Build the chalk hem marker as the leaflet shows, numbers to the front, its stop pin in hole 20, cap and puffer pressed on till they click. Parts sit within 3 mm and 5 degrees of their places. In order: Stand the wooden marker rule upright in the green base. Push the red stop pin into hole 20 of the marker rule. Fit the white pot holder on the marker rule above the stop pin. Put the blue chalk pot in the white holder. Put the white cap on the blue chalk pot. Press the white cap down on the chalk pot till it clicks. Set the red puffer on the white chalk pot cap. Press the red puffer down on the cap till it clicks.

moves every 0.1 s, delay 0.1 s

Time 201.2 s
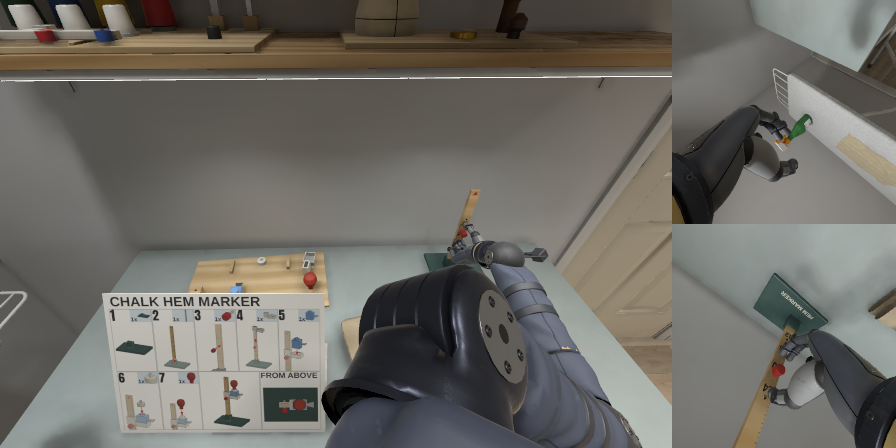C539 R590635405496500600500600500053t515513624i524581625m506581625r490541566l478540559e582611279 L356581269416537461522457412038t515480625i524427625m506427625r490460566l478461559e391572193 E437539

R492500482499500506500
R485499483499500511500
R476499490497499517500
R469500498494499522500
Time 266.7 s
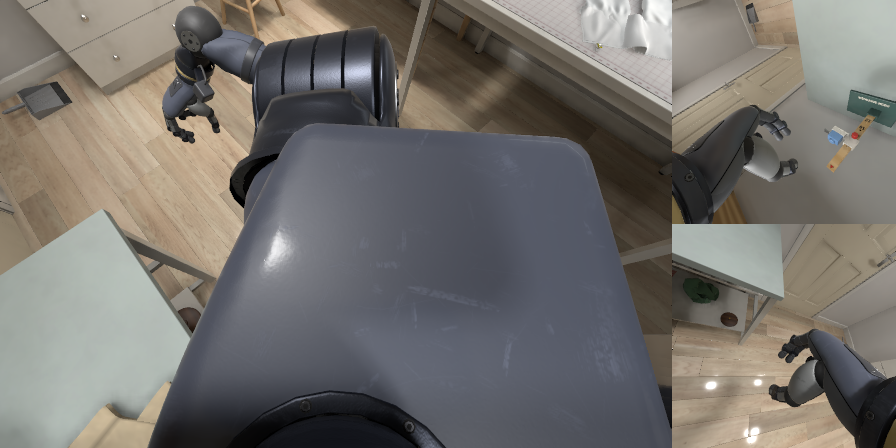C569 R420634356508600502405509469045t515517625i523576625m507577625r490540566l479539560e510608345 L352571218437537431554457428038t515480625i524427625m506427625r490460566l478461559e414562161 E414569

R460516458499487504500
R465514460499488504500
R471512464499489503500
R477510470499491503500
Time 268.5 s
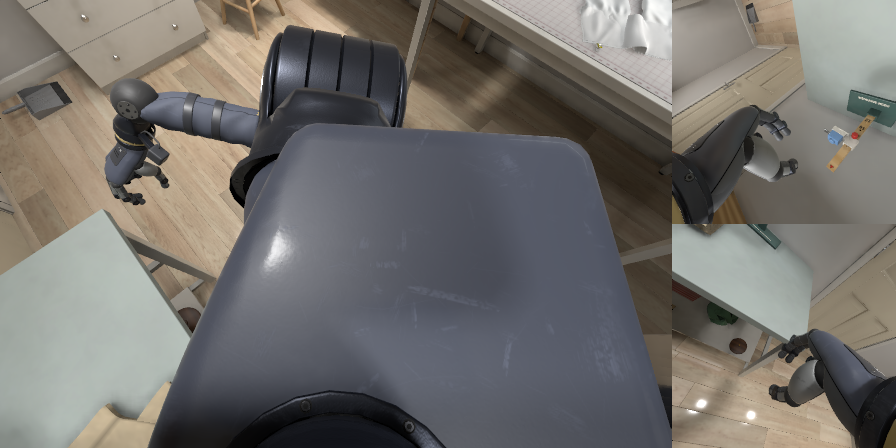C569 R394645326500600500419500441045t515517625i523576625m507577625r490540566l479539560e488614337 L352571218437537431554457428038t515480625i524427625m506427625r490460566l478461559e414562161 E414569

B491500504
B481500509
B472500514
B463499518
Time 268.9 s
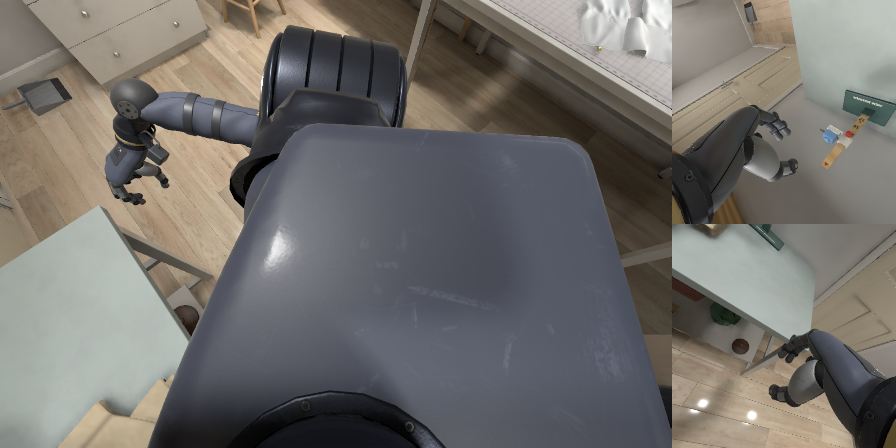C569 R394645326501600500419501441045t515517625i523576625m507577625r490540566l479539560e488614337 L352572218438537431554456428038t515480625i524427625m506427625r490460566l478461559e413562161 E414569

B454499522
R500499499 B447499524
L502499499 B441499526
B437498529
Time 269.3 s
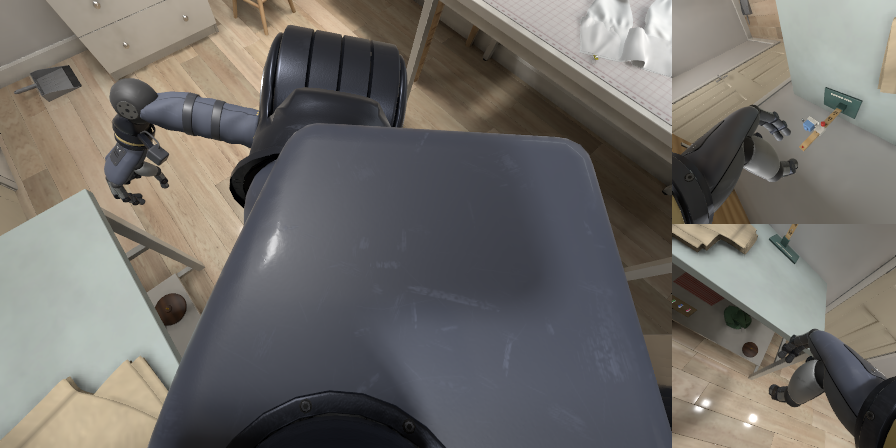C569 R394645326500600500419501441045t515517625i523576625m507577625r490540566l479539560e486614338 L352572218437537431554457428038t515480625i524427625m506427625r490460566l478461559e410562162 E414569

B433498531
B431498531
B431498531
B432498532
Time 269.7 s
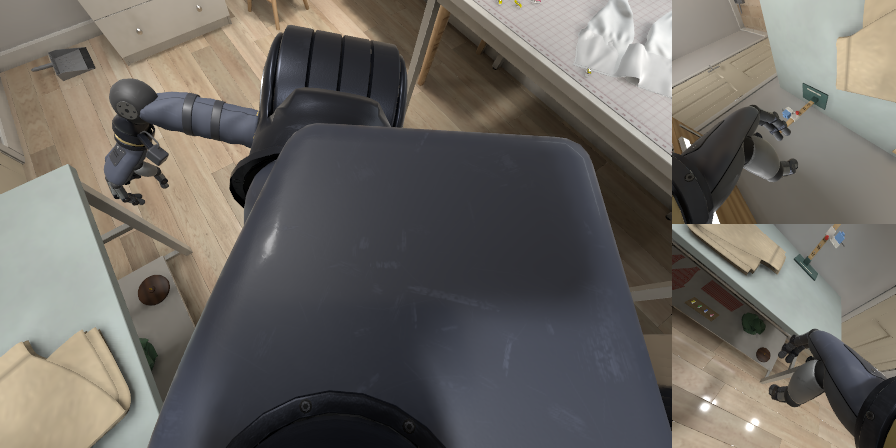C569 R393645326500600500419501441045t515517625i523576625m507577625r490540566l479539560e485614338 L352572218437537431554457428038t515480625i524427625m506427625r490460566l478461559e409562163 E414569

B435498530
B439498528
B444498526
B450499522
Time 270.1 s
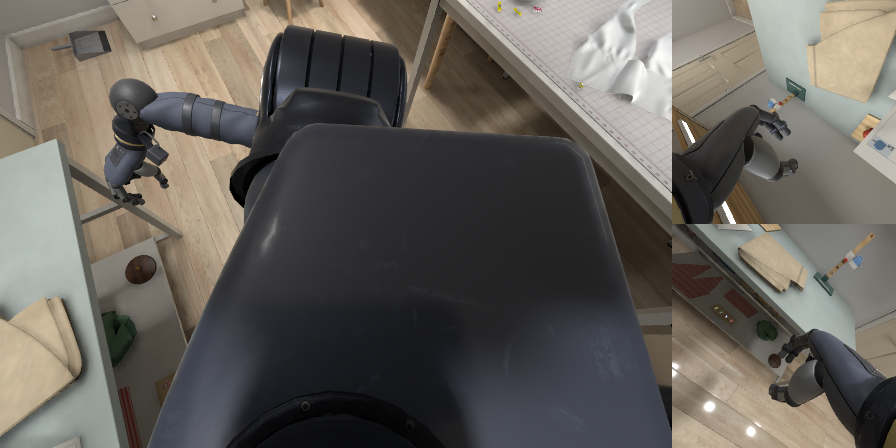C569 R393645326500600500419500441045t515517625i523576625m507577625r490540566l479539560e485614338 L352571217437537431554457428038t515480625i524427625m506427625r490460566l478461559e409562162 E414569

B457499518
R500501501 L498501502 B466499515
B475499512
B485500506
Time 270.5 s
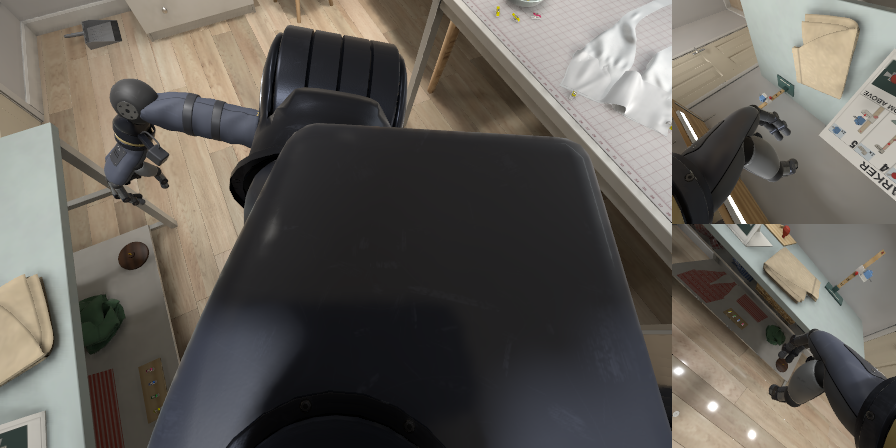C569 R393644326500600500419500441045t515517625i523576625m507577625r490540566l479539560e486614337 L351571218437537431554457428038t515480625i524427625m506427625r490460566l478461559e411562161 E414569

B493500500
L498501501 B494500490
B487500475
R502500501 L502499501 B477500458
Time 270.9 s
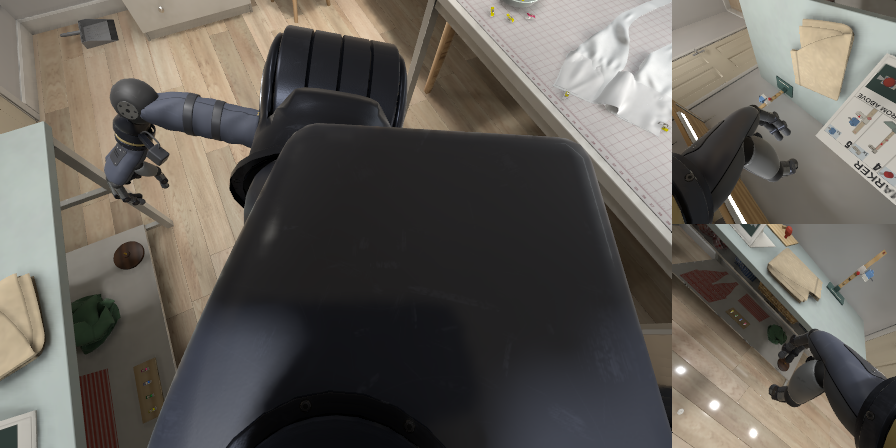C569 R394645326501600501419501441045t515517625i523576625m507577625r490540566l479539560e487614337 L352572218438537431554457428038t515480625i524427625m506427625r490460566l478461559e415562160 E414569

R505498502 L506496502 B469501444
L506496503 B464502433
R502499501 B463502429
B464502432
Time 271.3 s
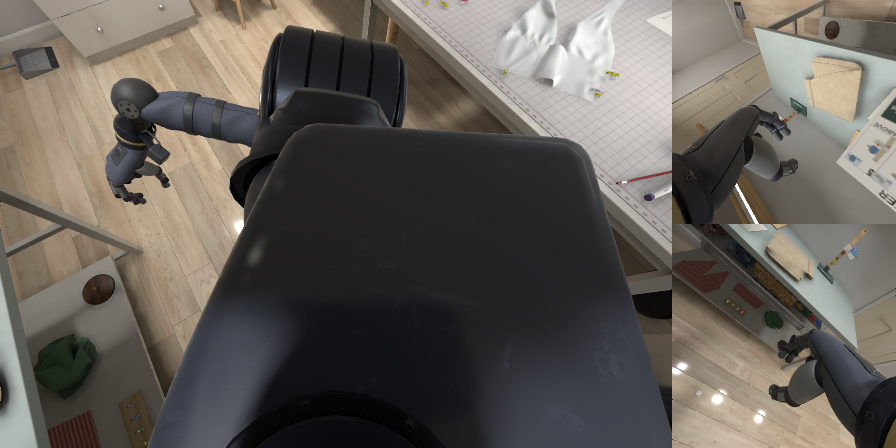C569 R394645326500600500419500441045t515517625i523576625m507577625r490540566l479539560e483614337 L352571218437537431554457428038t515480625i524427625m506427625r490460566l478461559e413562158 E414569

L498501498 B467502438
B472502448
B480501463
R499500499 L499501499 B489500482
